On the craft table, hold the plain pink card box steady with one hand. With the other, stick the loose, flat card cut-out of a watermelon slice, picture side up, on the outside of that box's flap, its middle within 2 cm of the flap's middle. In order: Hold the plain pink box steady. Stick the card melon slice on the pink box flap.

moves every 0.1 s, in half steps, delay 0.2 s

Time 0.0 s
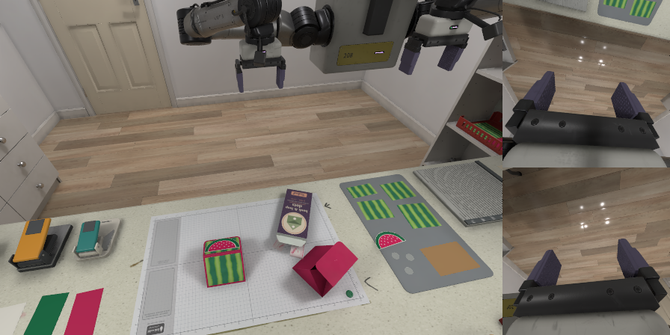C541 R501567409500600500401500483094e450542469 L601556403500600500401500483094e678521428

hold
B500497499
B500490498
B500480495
B500469493
B500459490
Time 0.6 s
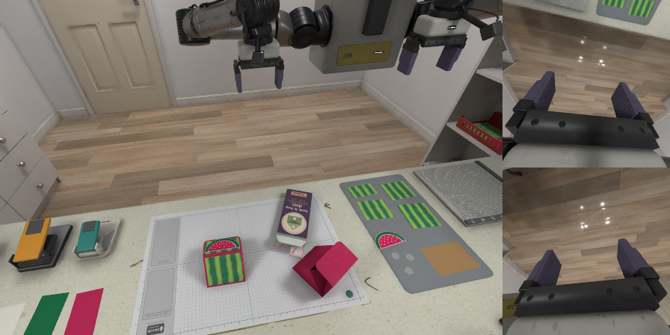C541 R499567409500600500401500484094e449542470 L599556402500600500401500484094e677521428

B501451488
B502444486
B502438485
B502433484
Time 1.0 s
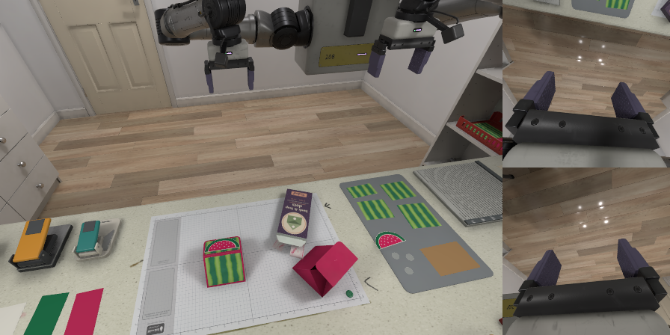C541 R478567409500600500401500487094e432542471 L578556399500600500401500487094e659521423

B503430483
B505428482
B506429482
B506431483
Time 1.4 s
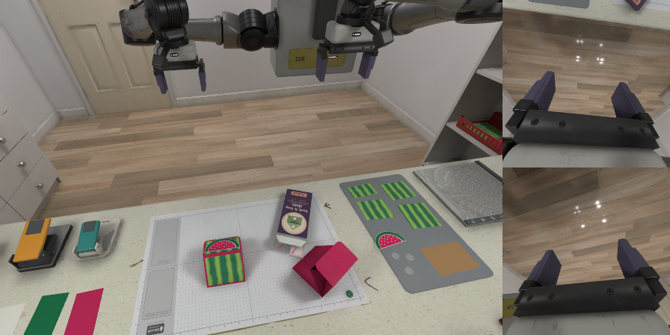C541 R446567410500600500400500491094e404542473 L545556395500600500400500491094e628521415

B507434484
B507438485
B507444486
B507451488
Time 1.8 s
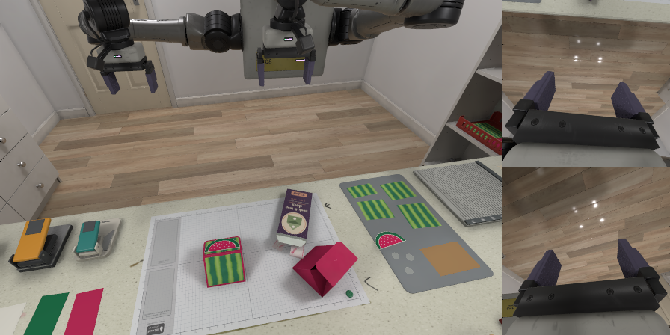C541 R413567410500600500400500496094e374542476 L511556390500600500400500496094e595521406

B506460490
B505469492
B504479494
B502489497
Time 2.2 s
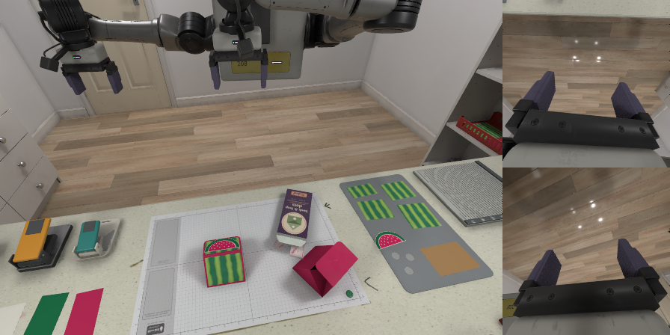C541 R390567410500600500400500500094e352542478 L488556387500600500400500500094e570521401

hold
hold
hold
hold
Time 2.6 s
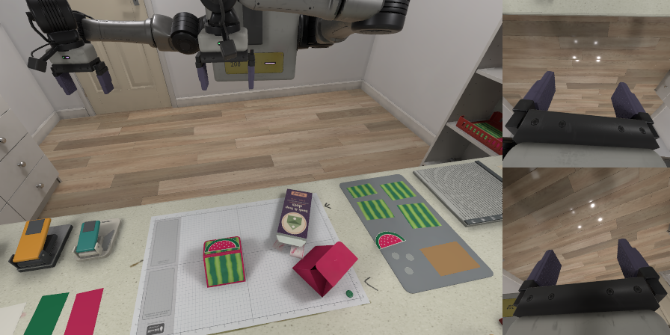C541 R386567410500600500400500500094e346542478 L483556387500600500400500500094e563521399

hold
hold
hold
B500500499
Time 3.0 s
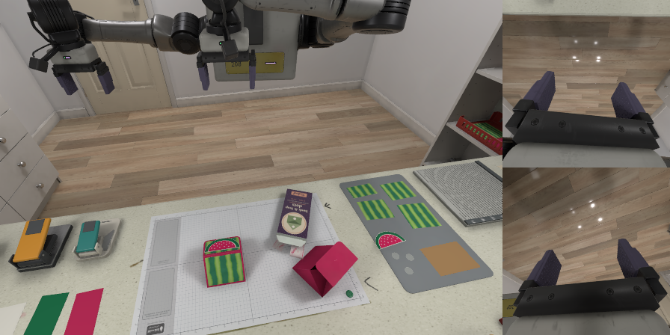C541 R386567410500600500400500500094e346542478 L483556387500600500400500500094e564521399

B500500492
B500500484
B500500483
B500500490
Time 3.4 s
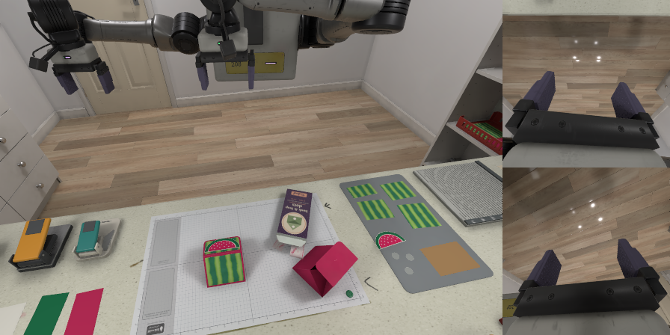C541 R385567412500600500400500502094e346542479 L482556387500600500400500502094e563521398

hold
hold
hold
hold
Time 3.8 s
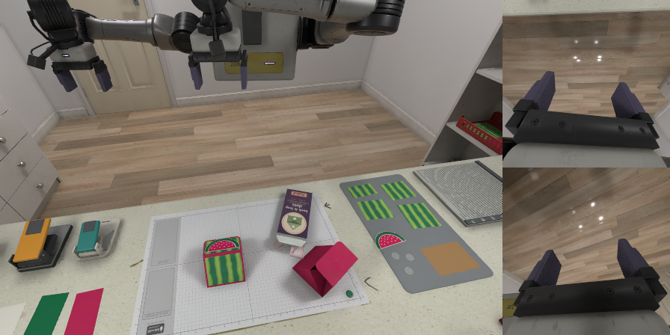C541 R382567415500600500400500504094e345542484 L479556387500600500400500504094e559521396

hold
R500506500e500506500 L500506500e500506500
R500520500e500520500 L500520500e500520500
R500538500e500536500 L500538500e500538500
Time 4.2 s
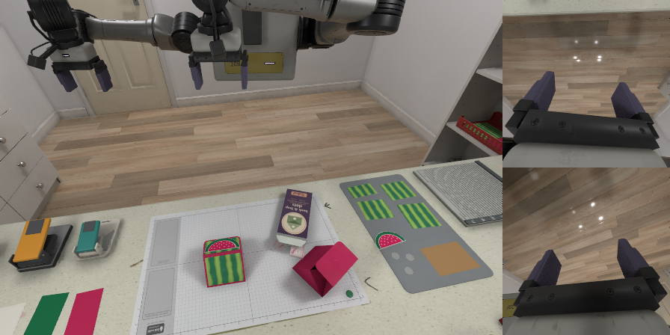C541 R382567415500600500400500504094e345542484 L479556387500600500400500504094e560521396

R500550500e500548500 L500550500e502548499
R500554500e498550501 L500556500e502550499
R500550500e498546501 L500548500e502546499
R500542500e500542500 L500542500e500542500
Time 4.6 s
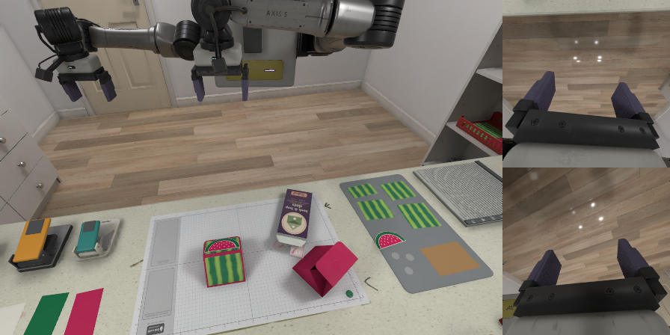C541 R382576415500600500400500504094e345549484 L479565387500600500400500504094e560528396

R500528500e502536499 L500528500e500534503
R500514500 Le500520503
hold
hold
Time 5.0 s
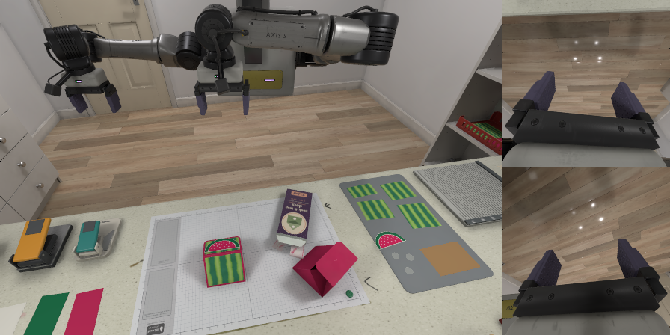C541 R382584415500600500400500504094e345558484 L479573387500600500400500504094e560537396

hold
hold
R521500488497496500493 L516506491500506500460
R543500474494494499500 L533508481500512500460
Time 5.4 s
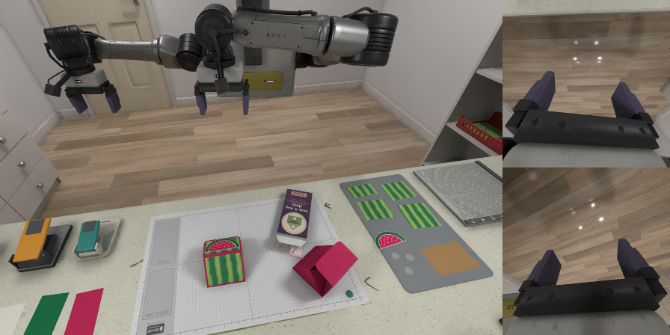C541 R382583414500600500400500504094e345559484 L479572387500600500400500504094e560537396

R567500456492490496500e512456452 L553512467500518500460
R583502447491486494500e519454434 L563514461500522500500
R593502440489484495500e526446424 L572518456500526500500
R597500437488484497500e533438422 L573518454500528500460
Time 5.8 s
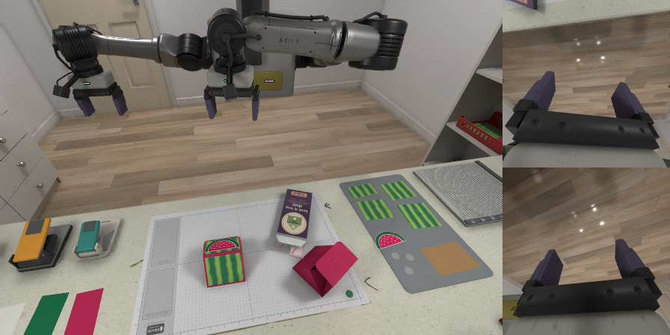C541 R392583408501600496400501499087e347552479 L487574383500600500401500514091e565540396

R599500436486484495500e540438422 L575516453500528500464
R599500436486484495500 L575518453500528500500
R600500437488484494500 L576518455499528498500
R600500437488484494500 L576518455499528498500
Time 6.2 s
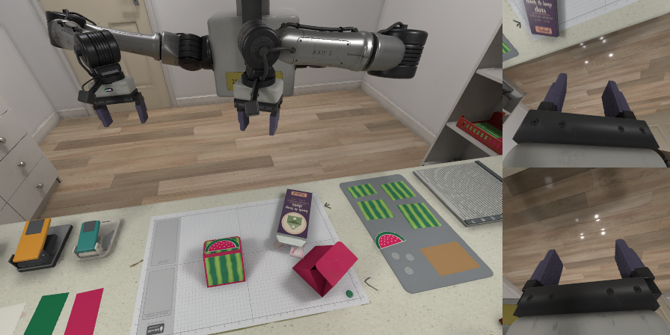C541 R412584395505599488401503487087e353540463 L502578373499600500406499533055e577545397

R599500436486484495500e558464423 L575516453500526500500
R599500436486484495500e564468424 L575518453500526500500
R599500436486484495500e568474426 L576518455500528500500
R599500436486482495500 L576518455500528500500
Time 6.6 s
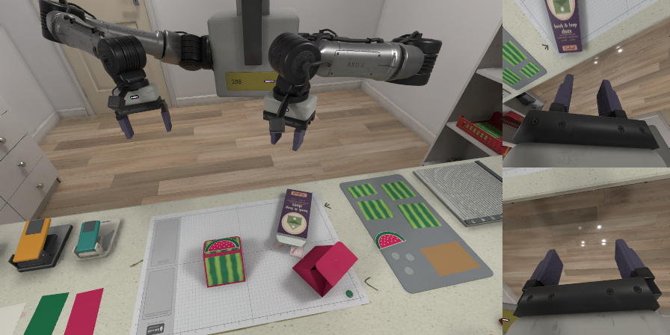C541 R432584382509598481403505476087e364532445 L517581363500600500414500551041e588550399

R599500436486482495500 L575516453500528500500
R599500436486484495500 L575518453499528498500e529508513
R599498436486484495500 L576518455499528498500
R597498437486484495500e579500443 L576516455500528500500
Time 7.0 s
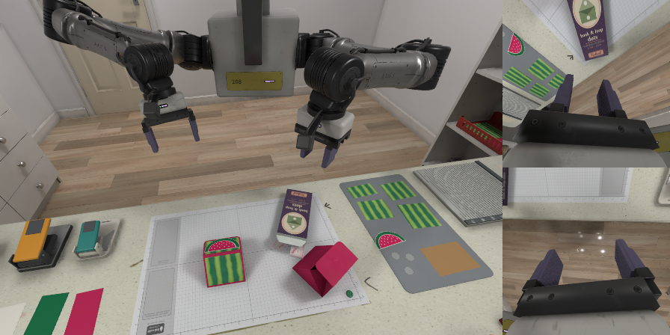C541 R453584368515595474407505463087e379528430 L533585353500600500426499568041e596553402

R599498436486484495500e582502446 L575518453500528500500
R599500436486484495500e583508447 L575518453497528500500
R599498436486484495500e584514452 L573518454497528500500
R599498436486484495500e586520455 L571518458500528500500
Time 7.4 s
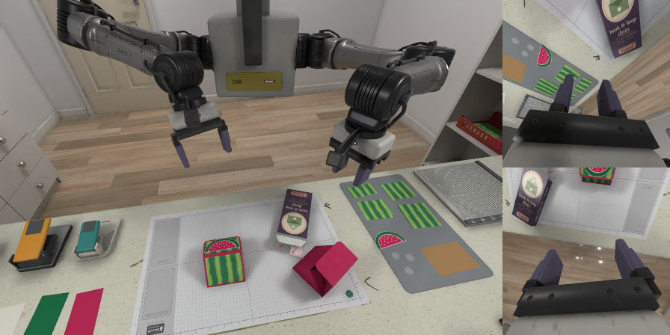C541 R473584355522592468412504453087e395529417 L549589344500600500442500581041e601556404

R597500437486484495500e588524458 L555514467500530500500
R596500438486484495500e587526464 L540510476500530500500
R583502445486482495500e575528470 L534514478499524498500
R571508448486482495500 L538524475499518498500
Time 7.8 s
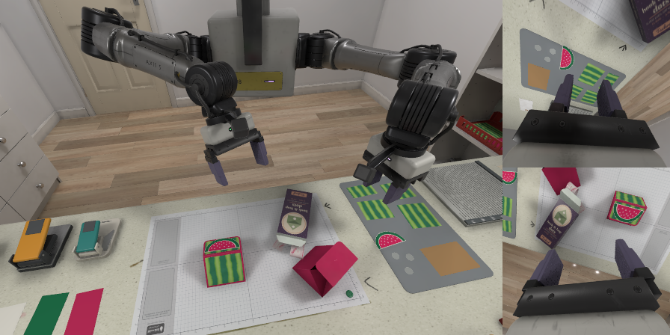C541 R494585342529589464418503442087e412533407 L561592336500600500460500592041e603557405

R569526445489488498500 L544544473
R569546442494496499500 L543562474
R561556448 L532566482
R542558460 L517562490
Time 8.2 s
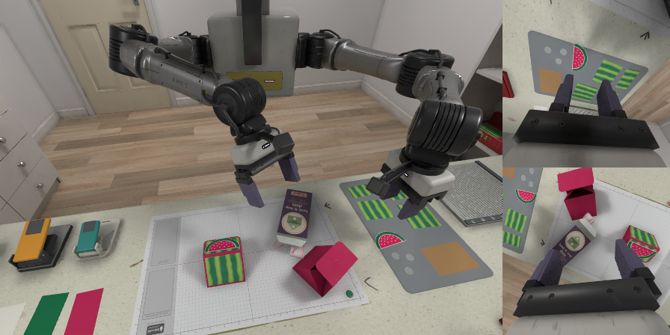C541 R509589331535585461425500434087e428540401 L570599330500600500470500595041e603560404

R523550471 L505550496
R512538479 L500538500
R506520488 L498518501
L500506500
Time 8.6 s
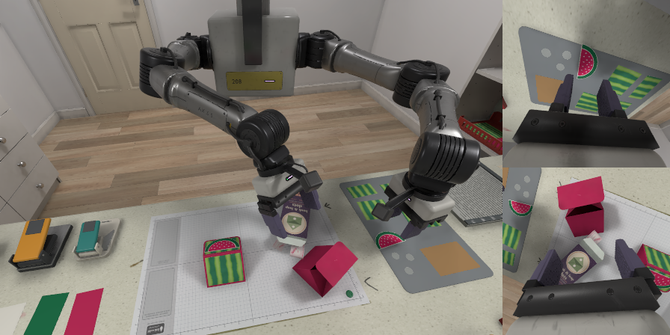C541 R518600323535585461425501434087e442552398 L573610328500600500470500595041e603566404

hold
hold
hold
hold
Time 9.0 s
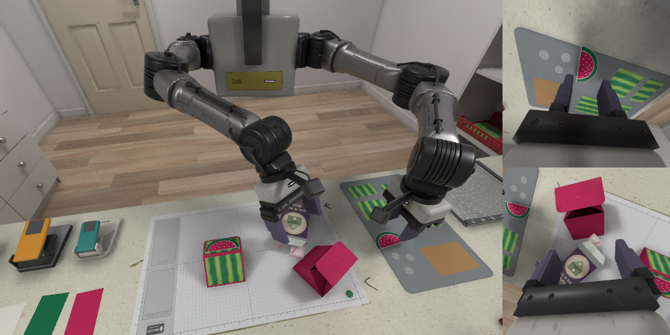C541 R518601322535585460425500434087e444554398 L573612328500600500470500595041e603567404

R504510495e510504500 L500508500
R509522489e521510502 L498518501
R514534485e530524501 L500532503
R517540483 L500538503
R520546480 L500534503
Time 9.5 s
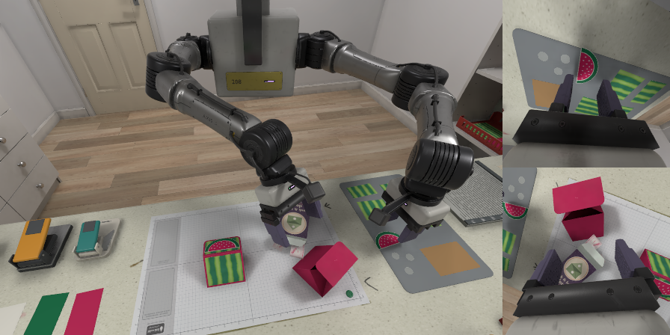C541 R519603321535585460425500434087e446555398 L573614328500600500470500595041e603568404

R519546479 L498522501
R516540481 L500514500
R514532485 L502512499e499498498
R510522490 L500508500
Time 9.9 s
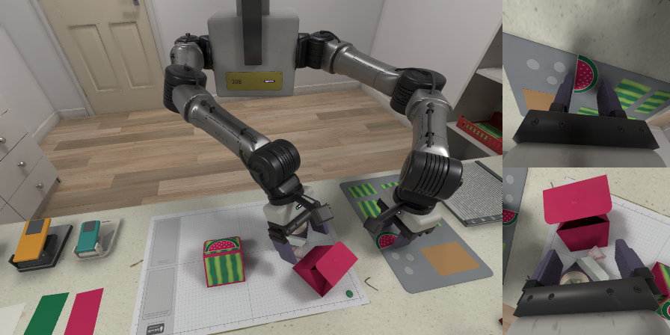C541 R523612317535585460425500434087e455563398 L573620329500600500470500595041e603571404

R507516493500500500497 L500506500
L500508500
L500510500
hold
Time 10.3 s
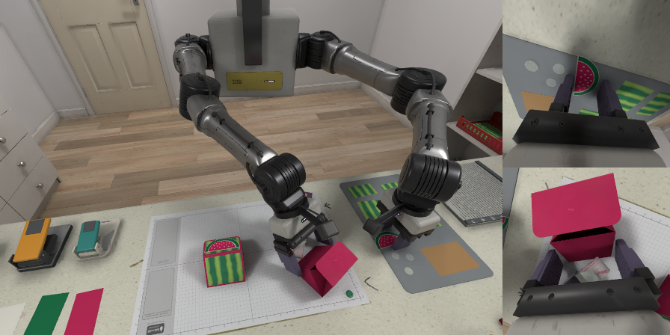C541 R525617315535585460425500434087e462569400 L573621329500600500470500595042e603571404

R498500501498500501497
L500510500500500500497
R500500500500500500497
hold
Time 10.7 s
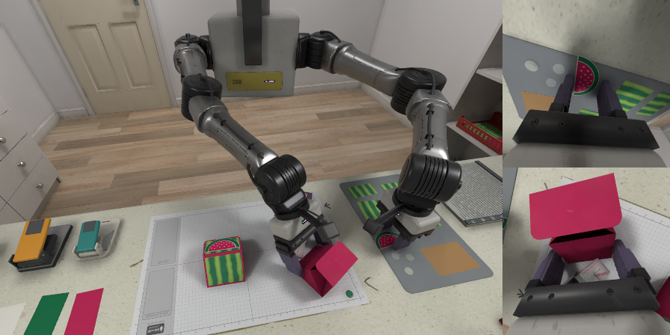C541 R525618315535585460425500434081e462569400 L573621329500600500470500595042e603571404

R500500500500500500497
L498508501500500500497
R498500501500500500497
L498510501500500500497
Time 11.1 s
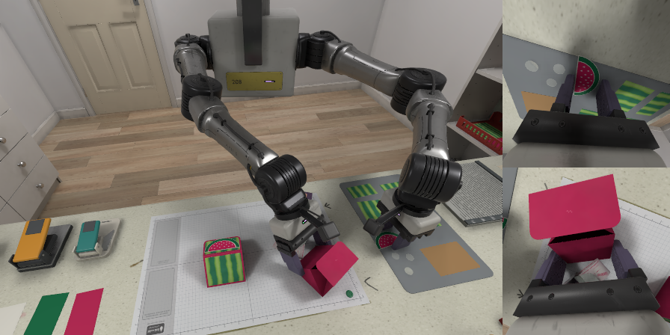C541 R525618315535585460425500434076e463569400 L573621329500600500470500595039e603571404

R498500501500500500497
L498508501500500500497
hold
hold
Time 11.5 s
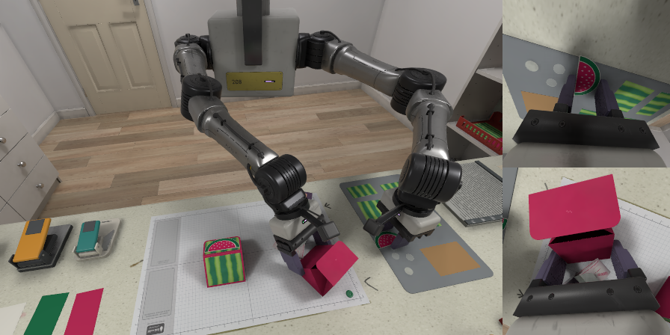C541 R525618315535585460425500434075e462569400 L573621329500600500470500595034e603571404

hold
L498508501497500500500
L498508501493500497500
L500500503493500497500
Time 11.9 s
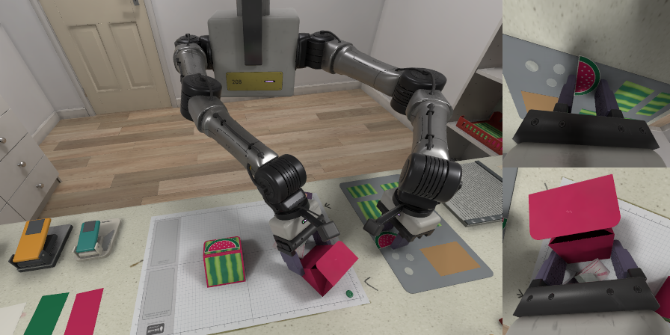C541 R525618315535585460425500434075e462569400 L573621328500600500470500595034e603571404

L500490503493500497500
L501474502
L500458500
L502460499
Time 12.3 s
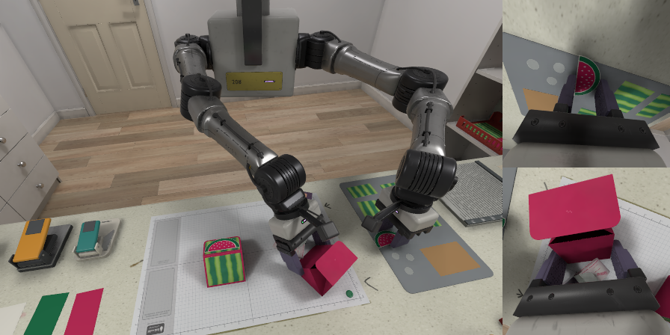C541 R525618315535585460425500434075e462569400 L573620329502600495470505595034e605571405

hold
L500496500
hold
hold
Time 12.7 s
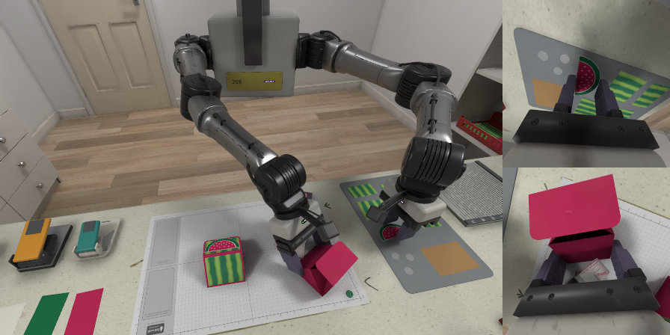C541 R525618315535585460425500434075e462569400 L573614329502600495470506595034e606568406

L496488498
L492476496
L484464492
L478458486500496500500
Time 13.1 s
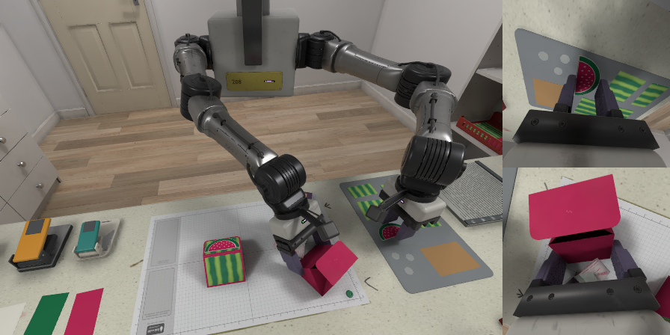C541 R525618315535585460425500434075e462569400 L572612329502600495470506595034e605568406

L469454481497486502500
L462454478495474504500
L455460476495470504500e460474479
L449466470495472504500
